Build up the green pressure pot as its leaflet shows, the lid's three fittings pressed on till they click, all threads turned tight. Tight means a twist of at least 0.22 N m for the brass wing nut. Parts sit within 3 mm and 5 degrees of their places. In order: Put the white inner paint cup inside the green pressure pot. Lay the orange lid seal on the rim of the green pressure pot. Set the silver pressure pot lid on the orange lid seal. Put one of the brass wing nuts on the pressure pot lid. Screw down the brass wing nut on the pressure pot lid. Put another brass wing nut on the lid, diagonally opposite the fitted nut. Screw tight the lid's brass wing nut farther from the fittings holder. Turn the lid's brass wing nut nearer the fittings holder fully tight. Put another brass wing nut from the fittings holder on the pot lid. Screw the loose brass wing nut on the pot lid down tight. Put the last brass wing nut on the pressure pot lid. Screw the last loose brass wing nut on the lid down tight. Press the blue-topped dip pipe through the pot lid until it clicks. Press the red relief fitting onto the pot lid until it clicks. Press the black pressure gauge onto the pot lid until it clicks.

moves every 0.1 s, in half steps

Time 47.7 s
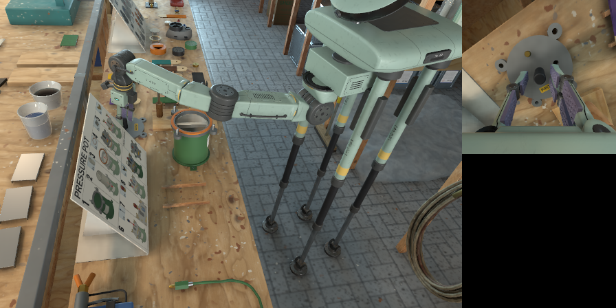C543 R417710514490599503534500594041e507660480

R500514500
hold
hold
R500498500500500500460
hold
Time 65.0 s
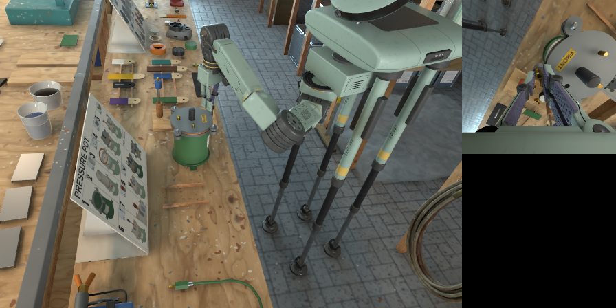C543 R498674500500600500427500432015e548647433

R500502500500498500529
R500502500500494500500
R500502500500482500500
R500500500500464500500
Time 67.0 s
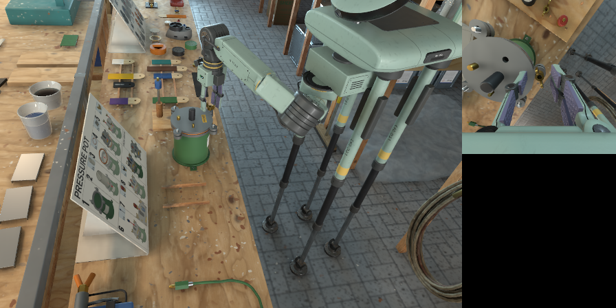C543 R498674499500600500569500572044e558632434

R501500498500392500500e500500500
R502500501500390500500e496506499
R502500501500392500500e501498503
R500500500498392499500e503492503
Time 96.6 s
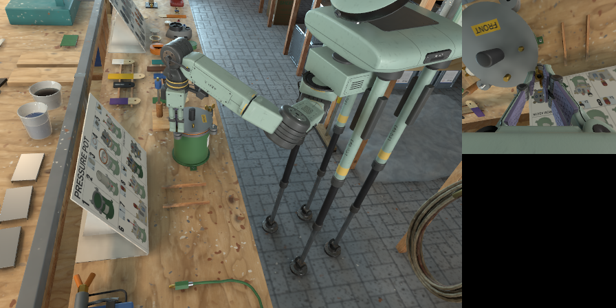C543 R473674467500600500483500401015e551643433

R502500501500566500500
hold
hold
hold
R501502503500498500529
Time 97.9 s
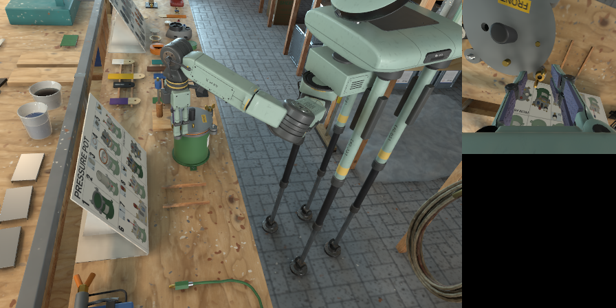C543 R473674467500600500552500414044e553637434

R500500500500390500500e517464511
R501500498500388500500e510478508
R499498497500390500500e503492503
R498500499500392500500e498502499
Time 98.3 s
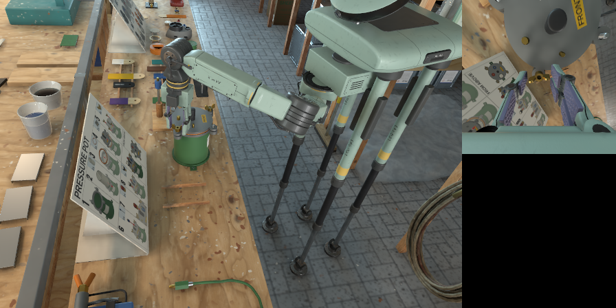C543 R473674467500600500598500481044e555633435

R500500500498392499500e498500499
R500500500500392500500e499504497
R500500500500390500500e501504498
R501500498500392500500e503494503
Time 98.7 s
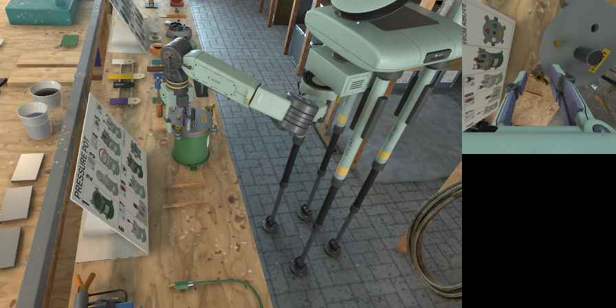C543 R473674467500600500580500560044e555633435

R501500498498390499500e502498501
R502500501498390499500e500498500
R502500501500390500500e499504497
R500500500500390500500e500502500
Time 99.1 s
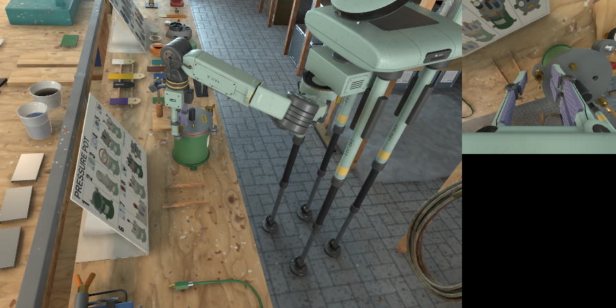C543 R473674467500600500511500599044e555633435

R500500500500390500500e498504499
R502500501500392500500
R502500501500392500500e500500500
R500498500498392499500e500502500
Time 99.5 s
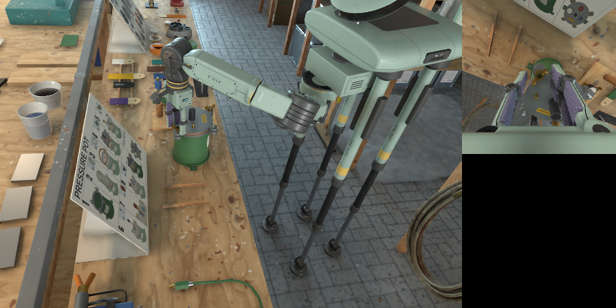C543 R473674467500600500441500581044e555633435

R500500500500392500500e496506499
R500500500500390500500e500498500
R500500500500392500500e500498500
R500500500500390500500e500498500
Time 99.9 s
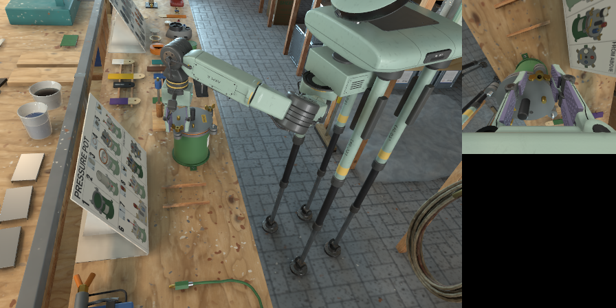C543 R473674467500600500400500501044e555633435

R499502502500394500467
R499500502500402500500
R500498500500412500500e501496503
R500500500500434500500e495512496
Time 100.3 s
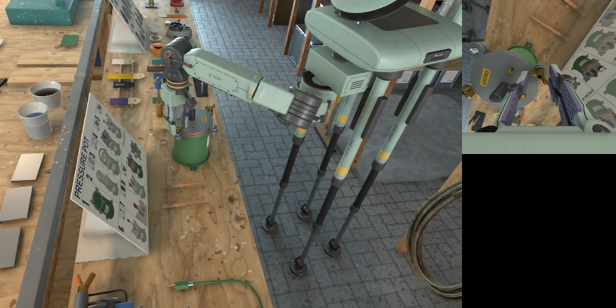C543 R473674467500600500426500433034e556630436

R500502500500462500500
R502500501501500498500
R504500501501536498500
R504500501500572500500
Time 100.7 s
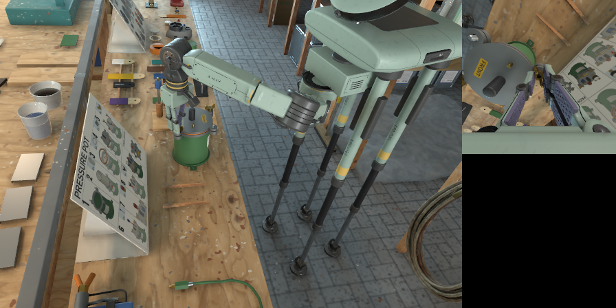C543 R473675467500600501429500429016e556632436

R504500500500600500500
R504498500501612498500
R503498499501610498500
R503500499500610500500
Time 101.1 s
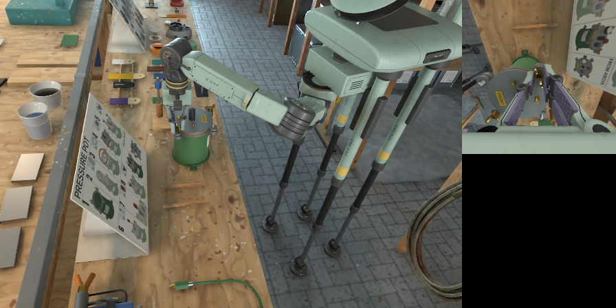C543 R473675467501600500400501498016e553638434

R503500499500614500500
R501500498500612500500
R501500498500610500500e495516496
R499500497500612500500
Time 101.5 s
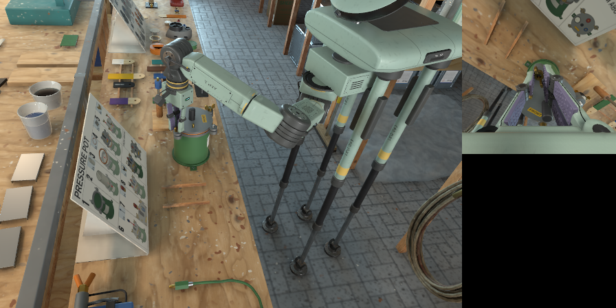C543 R473675467500600500433501574016e551642433

R499500497500610500500e504492501
R499500497500610500500
R498500499500610500500e504492501
R498500499500610500500e504492501
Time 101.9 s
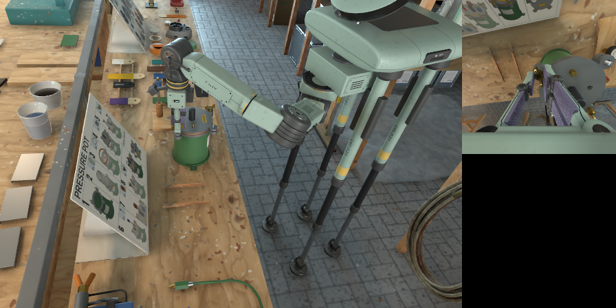C543 R473675467500600499510501599016e552642433

R498500499502608501500
R497500501502612501500e500498500
R497500501500612500500
R497500501500610500500e498504499
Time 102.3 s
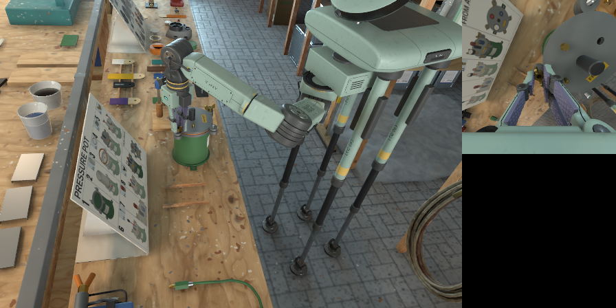C543 R473675467500600499580501560016e552642433

R497500501502610501500e504494501
R499500504502610501500
R499500504500608500500e500502500
R499500504500612500500e502496501
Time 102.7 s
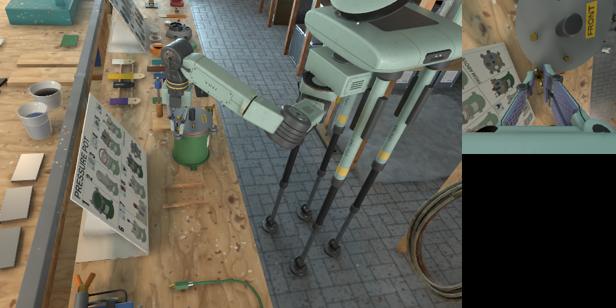C543 R473675467500600500598500482015e552642433

R500500504500612500500
R500500504500612500500e500498500
R501500503503612499500
R501498503503610499500e498504499
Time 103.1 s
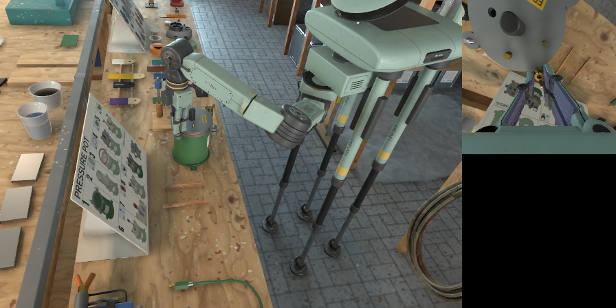C543 R473675467499600500561500420015e551643432

R501498503500610500500e503490503
R501498503500610500500
R501498503500604500500
R502498501500564500500
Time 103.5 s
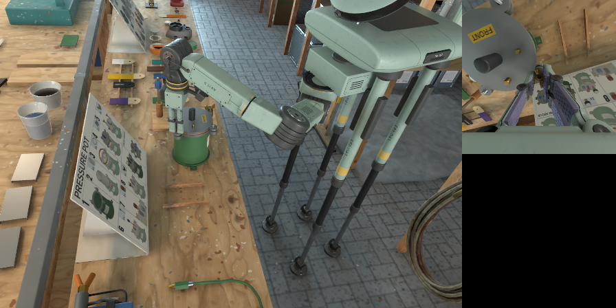C543 R473675467500600500474500403015e551644432

R502498501500524500500
hold
hold
R502498501500496500529
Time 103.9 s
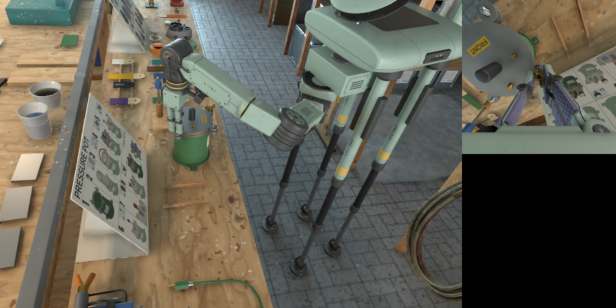C543 R473675467500600500464500407015e550645432

R502498501500492500500
R502498501500482500500
R500500500500464500500
R500502500500432500500
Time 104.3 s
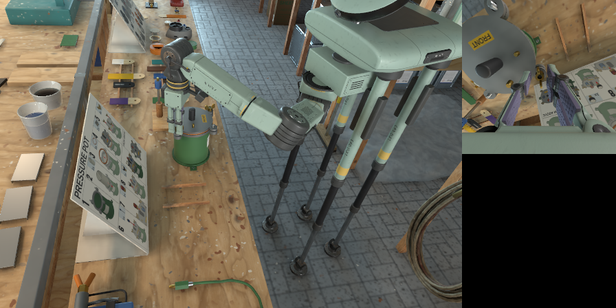C543 R473675467500600500479500402034e551644432

R500500500500406500500
R500498500500394500500e512468507
R498500499500392500500
R498500499500392500500
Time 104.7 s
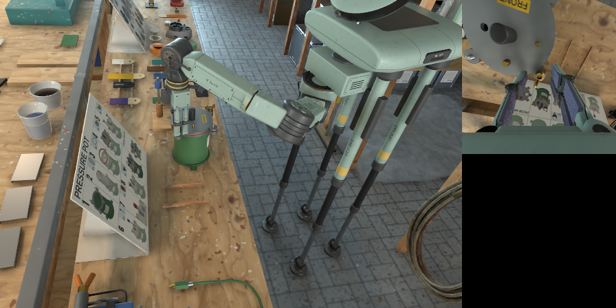C543 R473675467500600500543500410044e553638434

R500500500500390500500
R500500500500392500500
R500500500500392500500e506490502
R501500498500392500500e503498499
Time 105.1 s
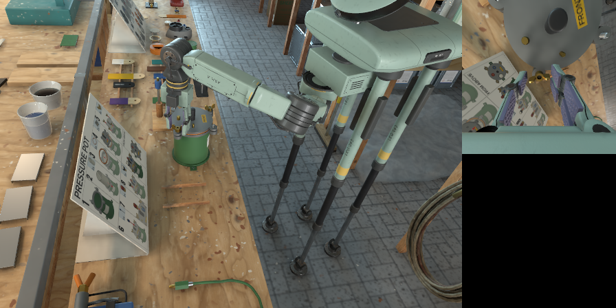C543 R473675467500600500598500481044e555633435

R500500500499392502500e501504498
R500500500499392502500
R500500500500390500500e500502500
R501498498500390500500
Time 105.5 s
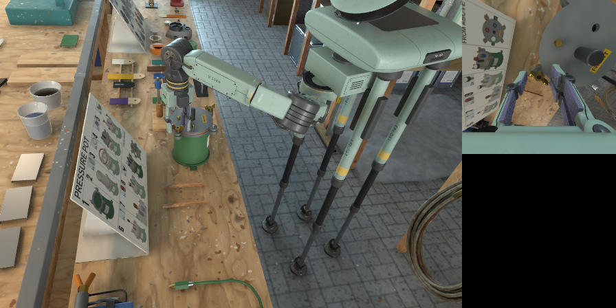C543 R473675467500600499580501560044e555633435

R501500498500392500500e497506497
R501500498500390500500
R500502500500392500500e500500500
R500500500500390500500e500502500
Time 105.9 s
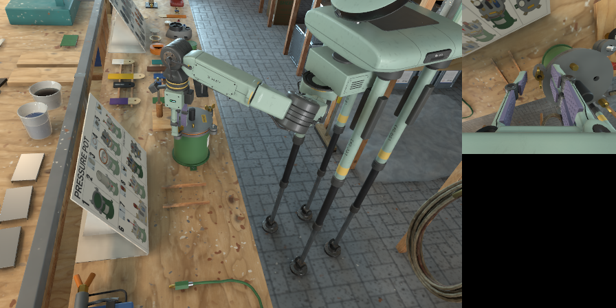C543 R473675467500600499511501599044e555633435

R500500500500390500500e498506499
R502498501500392500500e500500500
R502498501500390500500e501494503
R502500501500390500500e500498500
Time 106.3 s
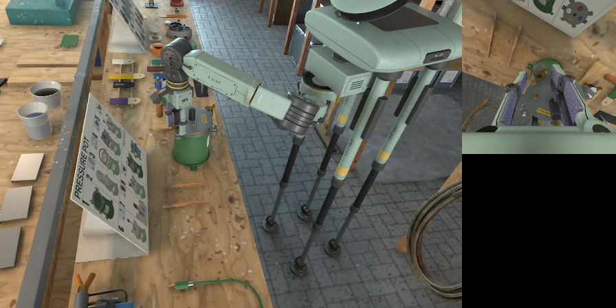C543 R473675467500600500434500575044e556633435

R500502500500390500500e500500500
R500500500500390500500e498504499
R499500502500392500500e500500500
R499500502500394500500e496502499
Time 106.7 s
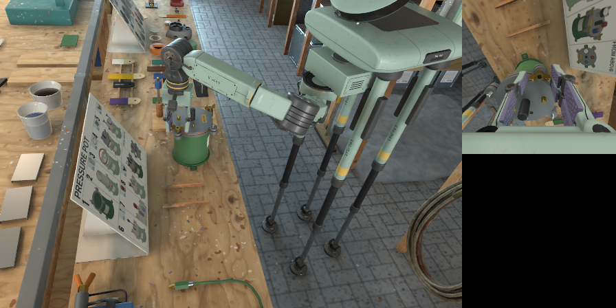C543 R473675467500600500400500501044e556633435

R500500500500394500467
R500500500500398500500
R500500500500412500500e507478511
R499500502500434500500
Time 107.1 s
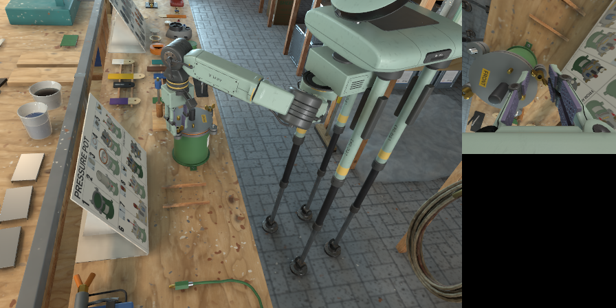C543 R473675467500600500426500433032e557629437

R500500500501462498500
R504500501501500498500
R504498501500536500500
R502498501500572500500
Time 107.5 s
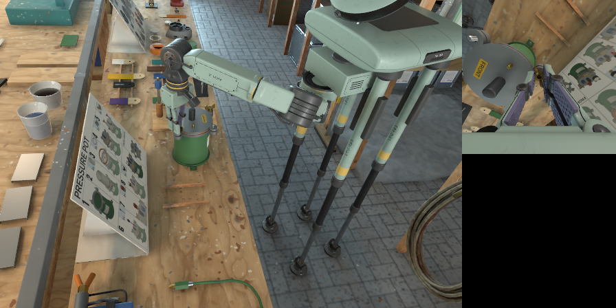C543 R473675467500600500433500426015e557629437

R502498501501598498500
R502498501501612498500
R503498499502612501500
R503498499502612501500e488538487
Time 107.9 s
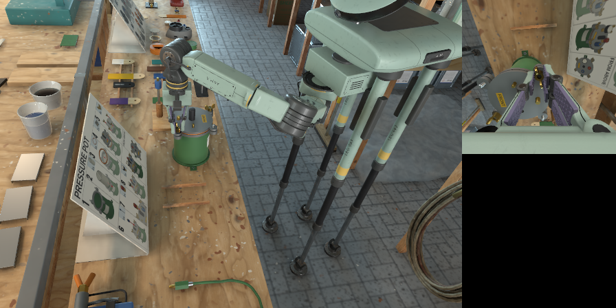C543 R473675467501600500400501490015e554635434

R500498500500608500500
R500498500500610500500
R500498500500608500500
R500498500500608500500e499506497
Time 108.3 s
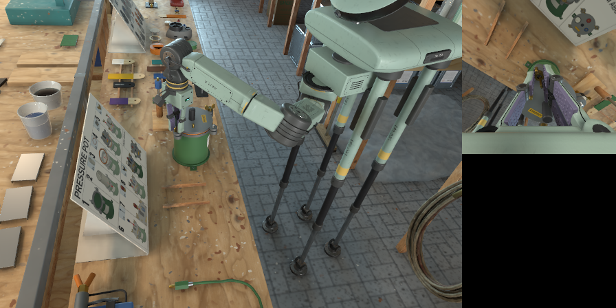C543 R473675467500600499433501574015e551642433

R500498500502608501500
R500498500502610501500e502496501
R500498500500610500500e504492501
R500498500500608500500
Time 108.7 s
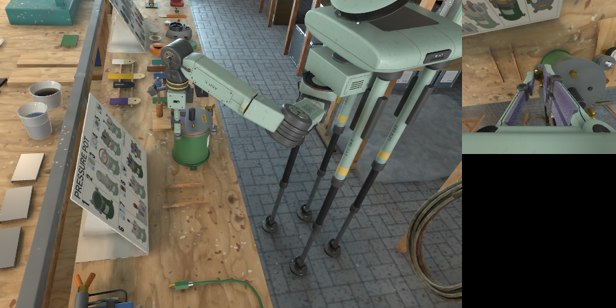C543 R473675467500600499509501600015e552642433

R500498500500610500500e500498500
R499498502500610500500e501494503
R499498502500608500500e497502501
R499498502501608498500e499498502
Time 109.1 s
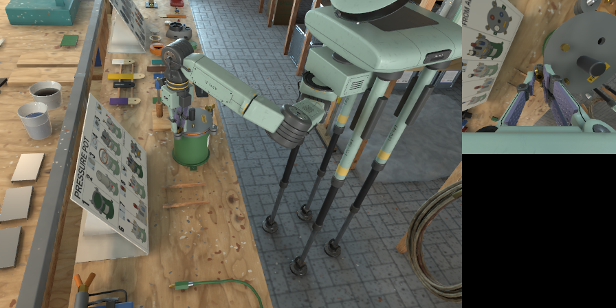C543 R473675467499600499580501560015e552642433

R499498502501610498500
R499498502500610500500e500500500
R499498502502610501500e502494501
R499498502500612500500
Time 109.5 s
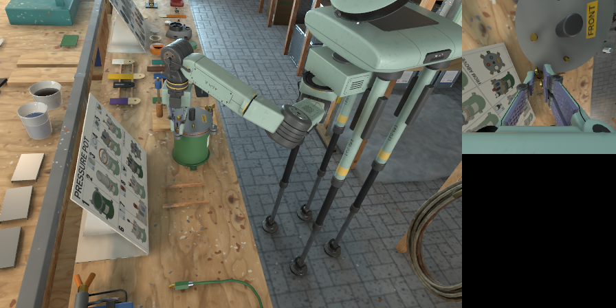C543 R473675467499600500598501481015e552642433

R501498503500610500500e499496502
R501498503500610500500
R501498503500610500500e499496502
R501498503501608498500e501492503
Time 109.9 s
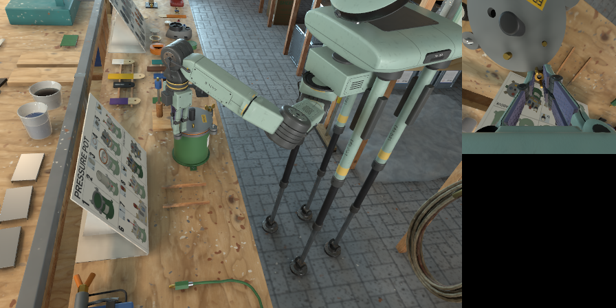C543 R473675467499600500551500414015e552642433

R501498503501608498500
R501498503500610500500
R502498501502604501500
R502498501500562500500
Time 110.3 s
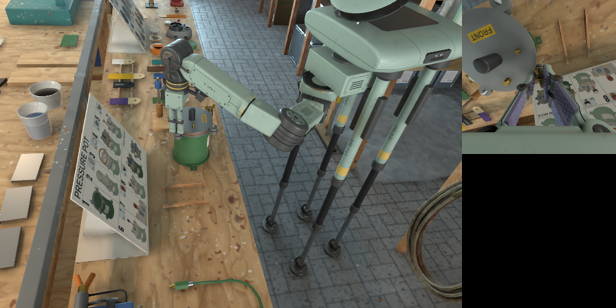C543 R473675467500600500475500403015e550646432

R501498503500524500500
hold
hold
R502498501500498500529
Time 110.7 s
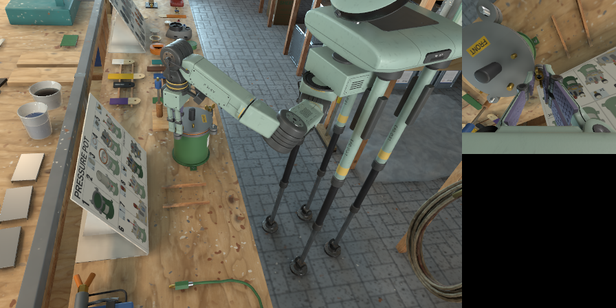C543 R473675467500600500464500407015e550646432

R502498501500494500500
R502498501500480500500
R500500500500464500500
R498502499500434500500
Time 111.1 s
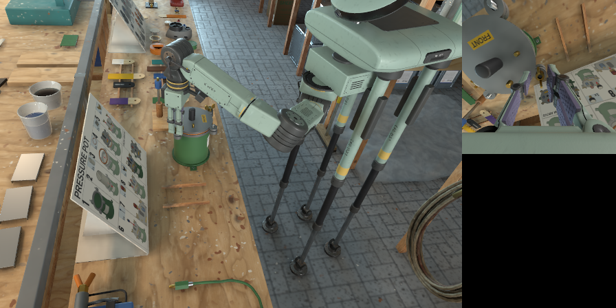C543 R473675467500600500478500402035e550645432

R500500500500406500500
R500500500500392500500e515468506
R500500500500392500500
R499500497500390500500
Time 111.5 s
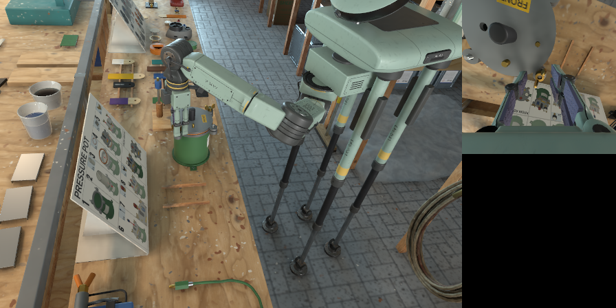C543 R473675467500600500552500415044e553640433

R498500499502390501500
R500500500500390500500
R501498498500392500500
R500498500500390500500e506490502
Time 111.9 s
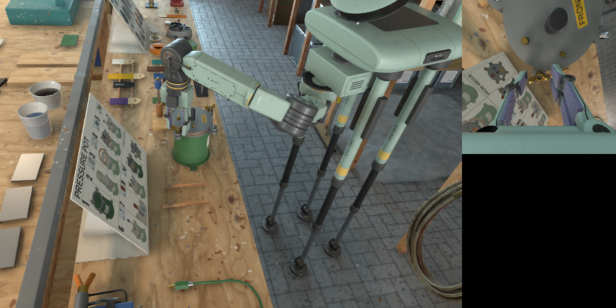C543 R473675467500600500598500481044e555633435

R501500498500390500500e500500500
R498502499500392500500e499506497
R500500500500392500500
R500500500500390500500e500500500
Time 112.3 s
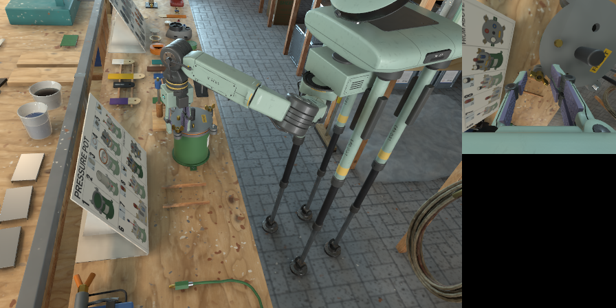C543 R473675467500600500581500559044e555633435

R503500499500390500500e500500500
R500500500500390500500e499506497
R500498500498390499500e500498500
R500500500498390499500e500500500
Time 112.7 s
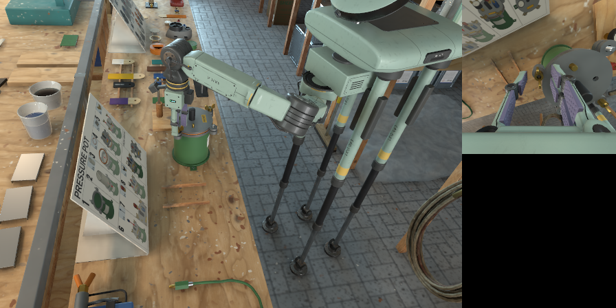C543 R473675467500600500511500599044e555633435

R502500501500390500500e502498501
R502500501500392500500e501504498
R500500500500390500500e500502500
R500500500500392500500e501494503
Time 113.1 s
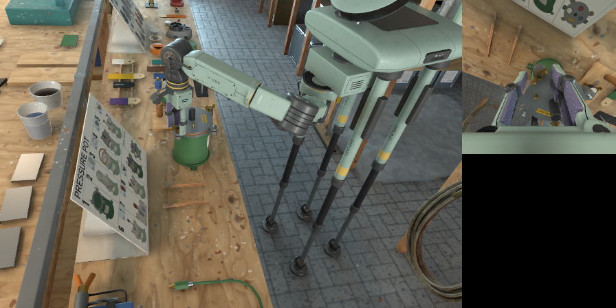C543 R473675467500600500433500574044e555633435

R502500501500392500500e500498500
R502500501500392500500e500500500
R500500500500390500500e498504499
R500500500500390500500
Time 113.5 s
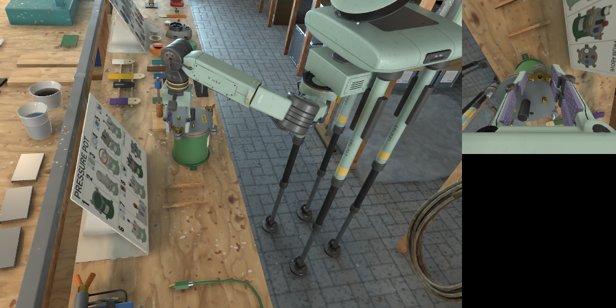C543 R473675467500600500400500501044e555633435

R499500502500392500467e498500499
R500500500500400500500e496504499
R498502499500414500500
R500500500500436500500
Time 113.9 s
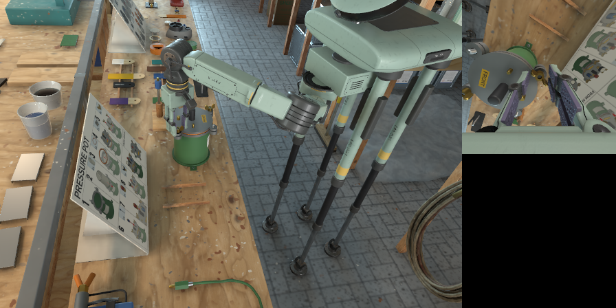C543 R473675467500600500421500439035e556632436

R500498500500462500500
R504498501501498498500
R504498501501536498500
R502498501500572500500
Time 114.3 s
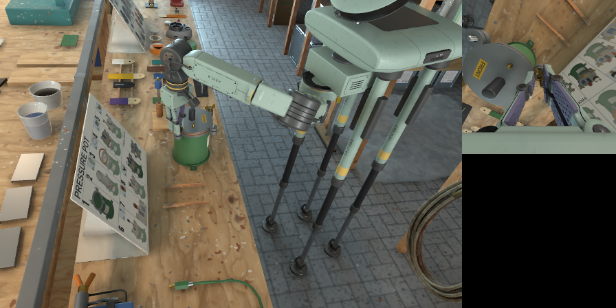C543 R473675467500600500429501429015e556631436

R502498501500600500500
R502498501500610500500
R502498501500608500500e487536489
R502498501500608500500
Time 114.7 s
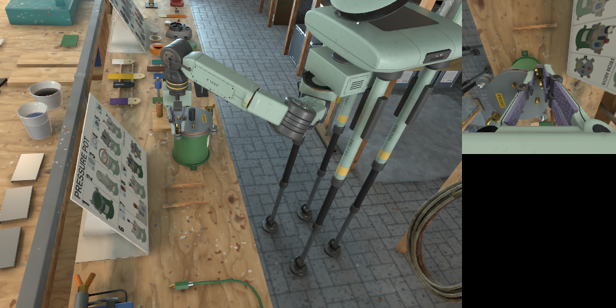C543 R473675467500600500400500500015e554638434

R500498500503610499500
R500498500503612499500
R500498500500608500500e501504498
R500498500499612502500
